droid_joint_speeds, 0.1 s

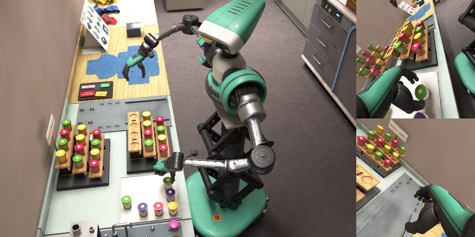R joints 90 86 -79 130 -112 70 -132, 439 -293 253, 0 0 -100, 100 -1 0, 69, tips 15 4 124, 21 89 126, 4 89 125, -13 89 122, -28 89 109. L joints 1 69 -9 111 95 -62 -53, 390 285 74, 0 -1 -100, -38 93 0, 50, tips 15 -14 125, 24 -79 125, 7 -79 125, -10 -40 66, -21 -40 59. Torso joints 298. Base. Camera 564 1362 1297, -16 -76 -63, -97 23 -2

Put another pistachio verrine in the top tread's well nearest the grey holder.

[0.00, 0.00, 0.00, 0.01, 0.00, 0.00, 0.00, 0.28, 0.000, 0.000, 0.000, 0.000, 0.000, 0.000, 0.000, 0.000, 0.000, 0.000, 0.000, 0.000, 0.000, 0.000, 0.000, -0.03, -0.09, -0.07, -0.09, -0.07, 0.06, -0.10, 0.52, -0.001, -0.035, 0.000, 0.000, 0.032, 0.000, 0.001, 0.028, 0.000, 0.000, 0.000, 0.000, 0.000, 0.000, 0.000, 0.000, 0.000, 0.000, 0.00]
